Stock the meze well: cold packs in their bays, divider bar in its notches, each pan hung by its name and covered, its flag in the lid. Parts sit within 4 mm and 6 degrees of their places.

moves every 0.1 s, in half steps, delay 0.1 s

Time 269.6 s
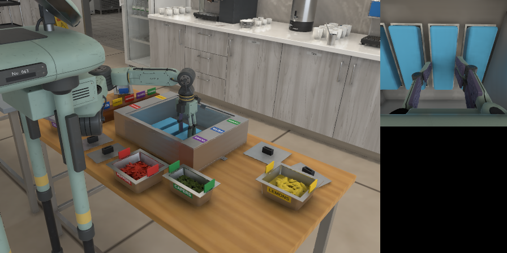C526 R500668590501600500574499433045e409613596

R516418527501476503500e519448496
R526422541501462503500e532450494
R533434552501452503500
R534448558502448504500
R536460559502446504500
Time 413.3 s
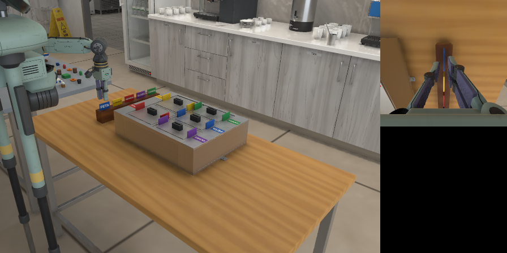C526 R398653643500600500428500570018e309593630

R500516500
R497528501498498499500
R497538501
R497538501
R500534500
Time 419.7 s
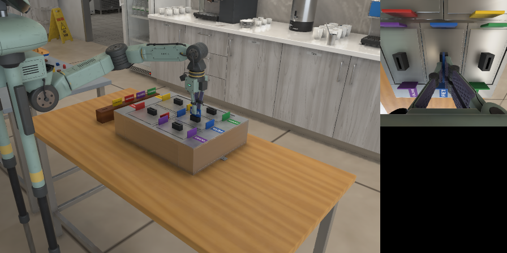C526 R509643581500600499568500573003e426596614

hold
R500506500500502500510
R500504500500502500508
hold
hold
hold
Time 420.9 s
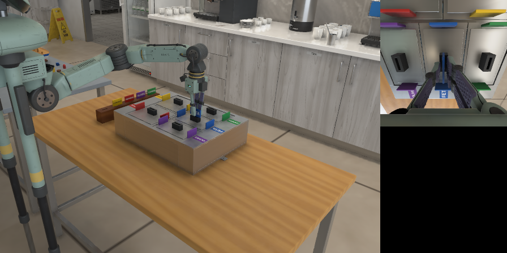C526 R509644581500600500569500573014e426596614

R500480500
R500464500
R499454502500498500504
R494458506500496500500
R488466511500494500500
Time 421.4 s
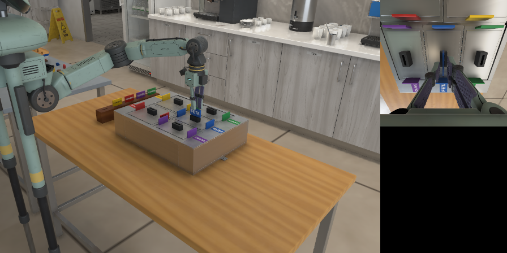C526 R509635581500600500568500574018e425592612

R472478529500486500500e473482523
R454486549500476500500e453482544
R438494563499468502500e438488555
R430500572499464502500e428492561
R427504577499462502500e422492559
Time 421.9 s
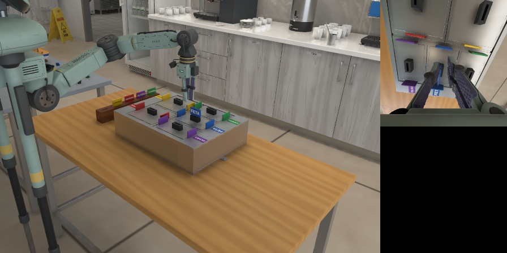C526 R496631595500600500548500587018e412588624

R426504574499462502500e419494552
R425508576501462503500e418496547
R424510577501462503500e416498541
R428510575500462500500e418498535
R427512577500462500500e418500531
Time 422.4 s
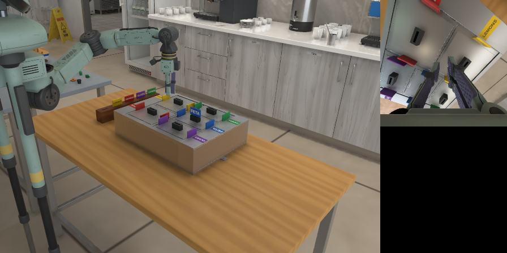C526 R476634616501600500515500599018e389587637

R425514576499462502500e419502526
R426514574499462502500e420502520
R427516577501462503500e421502516
R428516575501462503500e424502511
R425518576501462503500e424504508
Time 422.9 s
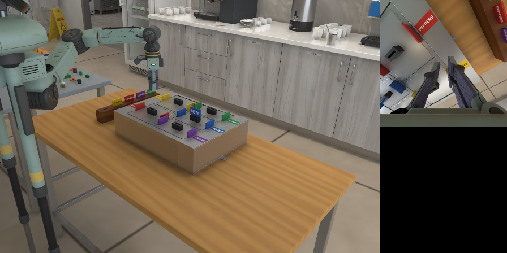C526 R456638637500600500479500598018e367588643

R426518574500462500500e426506505
R425520576500462500500e428508501
R425522576500462500500e435506498
R429524573500464500500
R434526569501464503500
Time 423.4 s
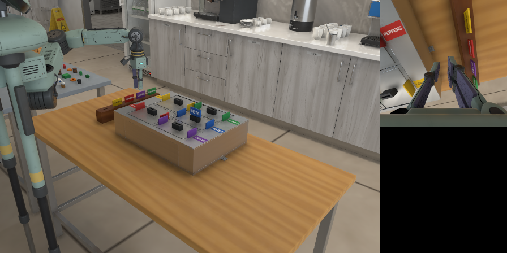C526 R439642655500600500449500586018e351589644

R440528564501468503500
R447528554502474501500e463508495
R461528539500480500500
R475528524500486500500
R490524512
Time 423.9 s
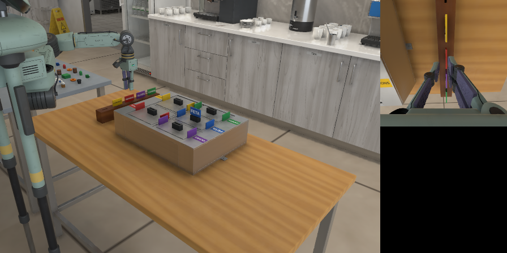C526 R425651670500600499429500570018e339594643

R498518503
R500508500
hold
R500500500
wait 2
R500506500
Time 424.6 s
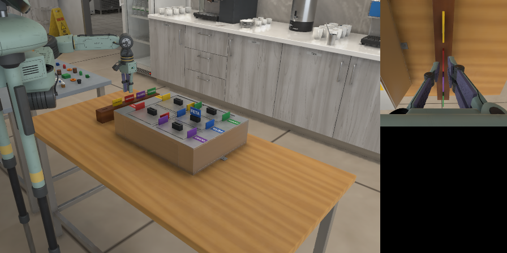C526 R424653670500600500428500570018e338595643

R499516497
R499530497
R500538500e496512502
R500536500
R500532500
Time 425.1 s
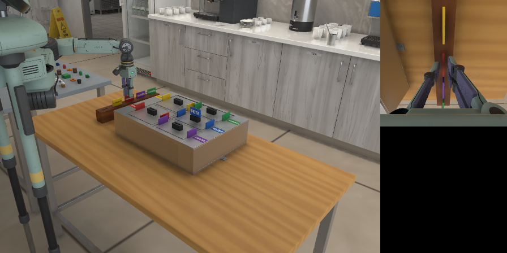C526 R424661670500600500428500570018e338598644

R500522500
R500514500
hold
hold
R500500500501500498482
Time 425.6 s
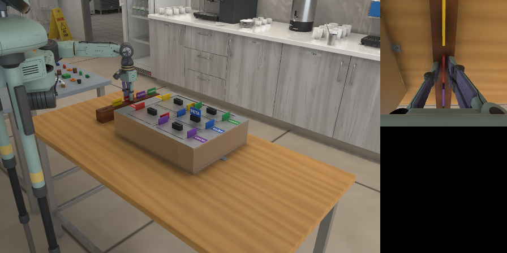C526 R425664670500600500428500570018e338600645

hold
hold
hold
hold
hold
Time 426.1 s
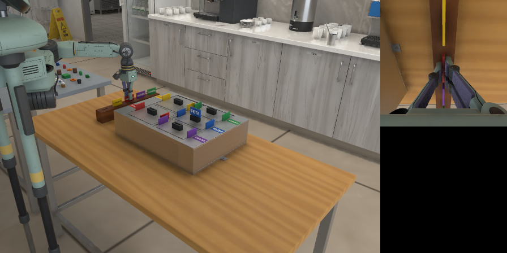C526 R425664670500600500428500570004e337600645

hold
hold
hold
hold
R500490500
R500480500
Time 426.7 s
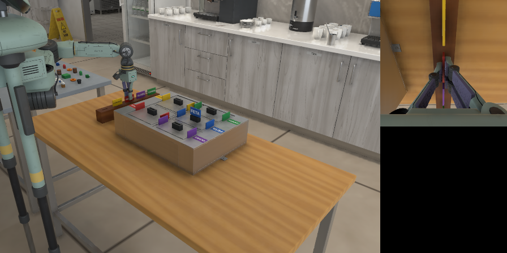C526 R424664670500600500428500570003e337600645

R501466498
R502456494499502502500e506474494
R511452479499514502500e510472495
R524452459500526500500e514476497
R534452439500538500500e520478499
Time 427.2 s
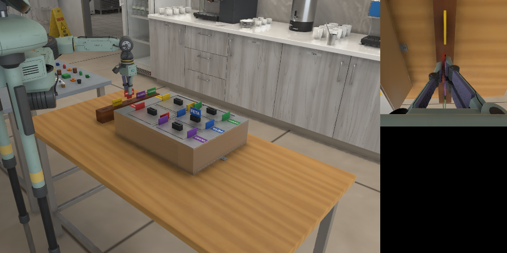C526 R426654667500600500433500575003e339594643

R541450422500546500500e527478498
R544454417500550500500e533482500
R545458415499552502500e539484502
R546458413499554502500e548486502
R549462413497554501500e551488502
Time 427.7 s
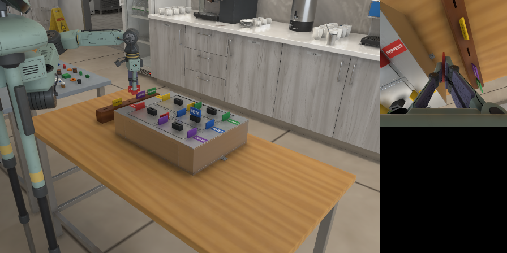C526 R436642648500600501468499595003e346589643

R547464412498554499500e555488500
R547468412498554499500e558490499
R548470410500556500500e566492497
R548474410500554500500e570492495
R548476410498554499500e572494492
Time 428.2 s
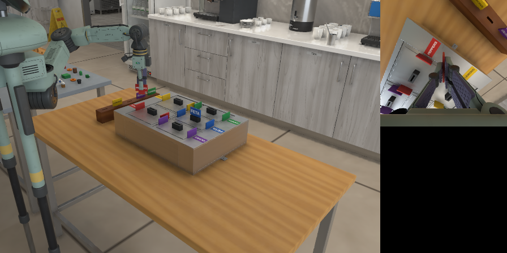C526 R448632624500600500519500598003e362586643

R545482415497552501500e573498490
R543492423500548500500e569502489
R537504431500542500500e560504488
R527518451498530499500
R517526470498518499500
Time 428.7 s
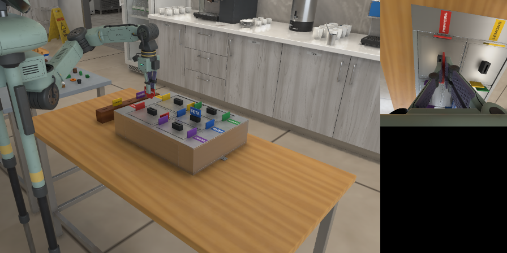C526 R461630600499600500563500577003e383586639

R507526485498510499500
R500520496
hold
hold
hold
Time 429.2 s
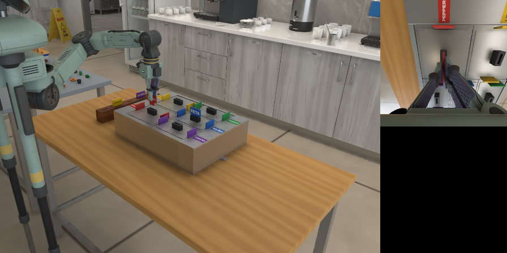C526 R462635597500600499568501573003e384589640

hold
hold
R499510502502500501500
R499518502
R499522502503500499500
R498524499
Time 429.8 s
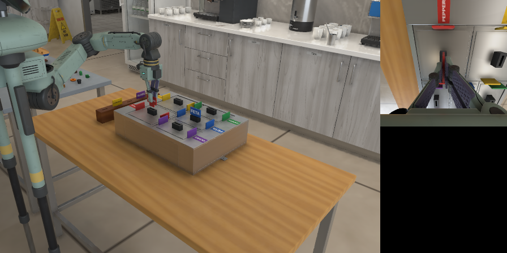C526 R462638597499600501568500573003e384590640

R498522499
R500520500e499504502
R500516500e499502502
R500512500e499504502
R500508500e499504502
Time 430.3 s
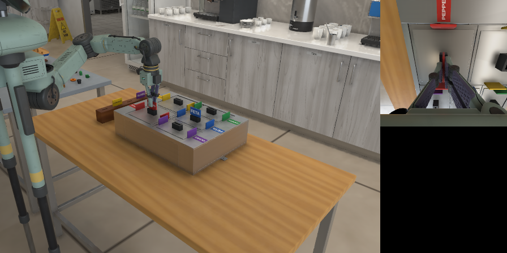C526 R462643597500600501568499573003e384592641

Re500502500
hold
hold
R499502502500500500510
R499502502500500500508
hold
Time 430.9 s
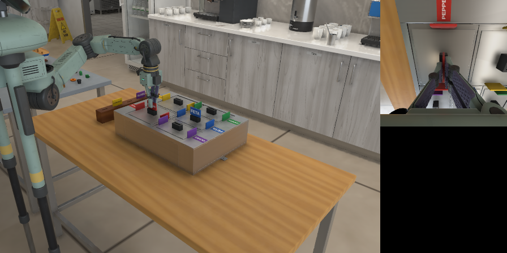C526 R462643597500600501568499573010e384592641

hold
hold
hold
hold
hold
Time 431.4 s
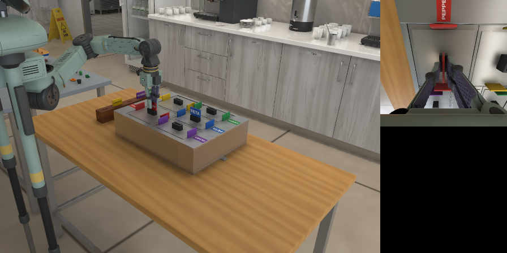C526 R462643597500600501568499573014e384592641

hold
R500490500
R500478500
R501462498
R500452500500500500504e501476491
R491458511500492500500e487474494
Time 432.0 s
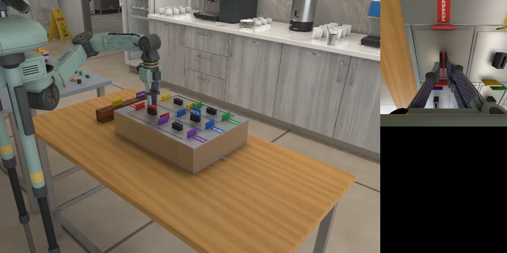C526 R462637597500600501568499573014e384590640

R480468523500482500500
R464482541499470502500
R451494554499458502500
R441504566500450500500e417494511
R436508573500446500500e410494507
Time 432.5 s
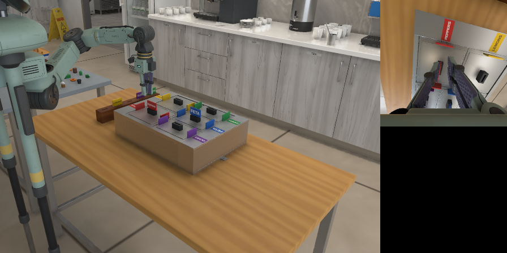C526 R451631610500600501542500591018e369586642

R436512573500444500500e412498503
R435516575500442500500e412502500
R434520574500444500500e418502495
R436522573499444502500e424504492
R435524575499442502500e427504489
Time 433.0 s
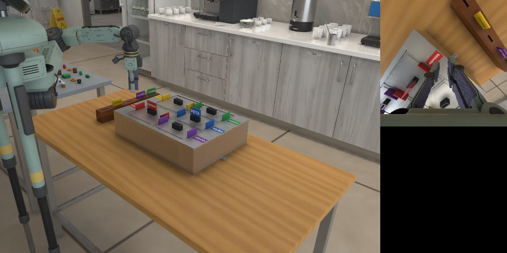C526 R434636630500600500490500599018e345587642

R434526577502442501500e428506487
R435528572502446501500e433508486
R436532570500446500500e439510484
R443534566500450500500e448510485
R450536556502456501500e458510487
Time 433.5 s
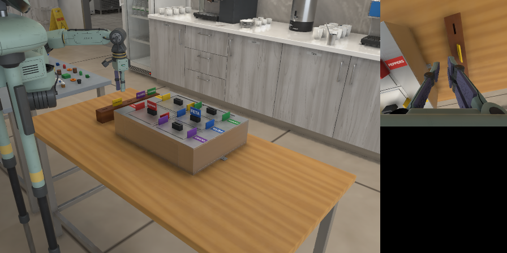C526 R417644649500600499442501581018e328589638

R463538543502468501500e469514492
R474536529502478501500e479514496
R489528514e488512500
R497520505e496504500
R500510500500500500500e498500499
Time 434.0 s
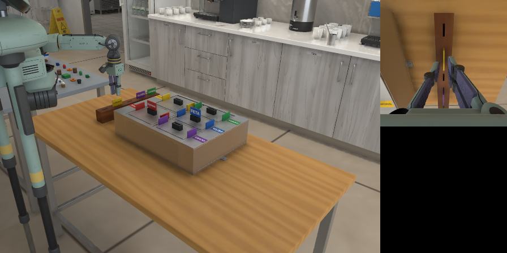C526 R411653656499600500429500570018e323592638

Re500500500
hold
hold
R500508500
R500516500501498498500
R500528500
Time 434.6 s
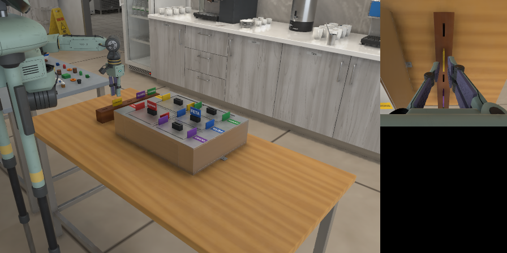C526 R411654656500600500428500570018e323593638

R500538500
R500540500
R500532500
R500522500
R500514500
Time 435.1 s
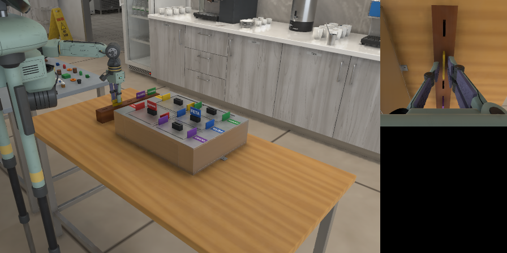C526 R411663656500600500428500569018e322598639

hold
R500502500
R500500500500500500482
hold
hold
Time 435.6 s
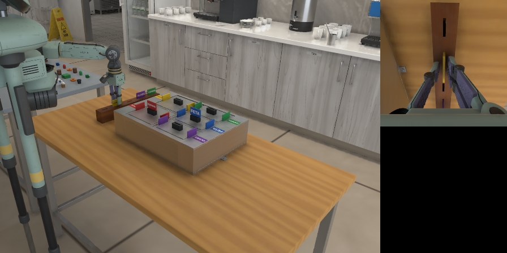C526 R411664656500600500428500569017e322599639

hold
hold
hold
hold
hold
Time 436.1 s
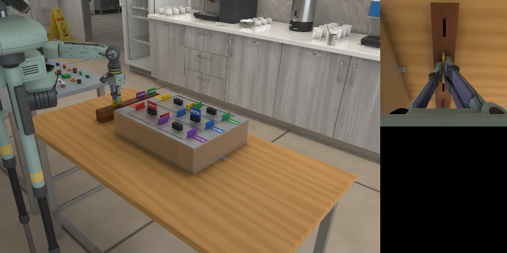C526 R411664656500600500428500569003e322598639

hold
hold
R500490500
R500480500e500484496
R503462499500502500500e503476495
R509450497500506500500e508474495
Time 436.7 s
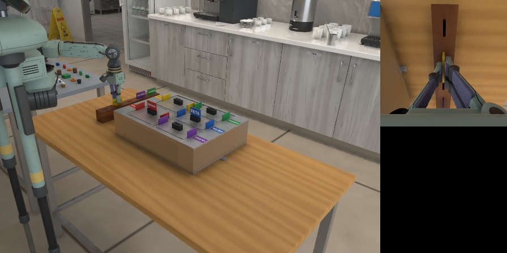C526 R411661656500600500428500569003e323596638

R529442488500516500500
R552440481500528500500
R573442475499540502500
R586448470499548502500e580482520
R592454468500550500500e586484517
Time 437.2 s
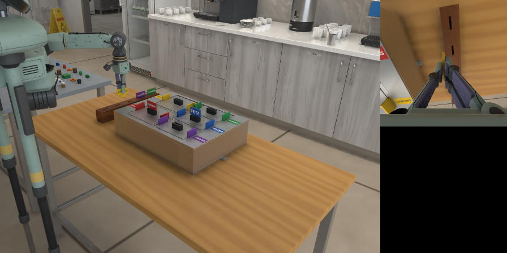C526 R422647652500600500443500582003e332591641

R593458467500552500500e588488514
R595462466501554498500e593492510
R595464466501554498500e597494505
R594468468500552500500e597498501
R594472468500552500500e599498494
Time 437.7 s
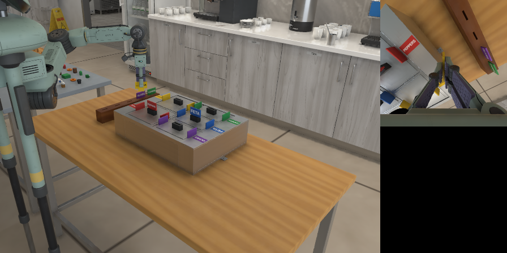C526 R449635642499600500494500600003e363588643

R598476466501554498500e600500488
R596478465501554498500e597502482
R596482465501554498500e599504476
R595488466501554498500e598506470
R586498470501548498500e586508470
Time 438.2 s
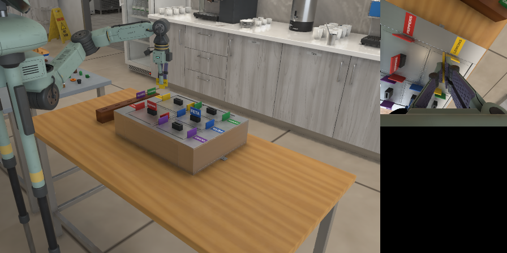C526 R473629633499600499539501592003e386588639

R574508474501542498500e571512472
R553522484501530498500e548514481
R534530491501518498500
R514526497501508498500
R503520499
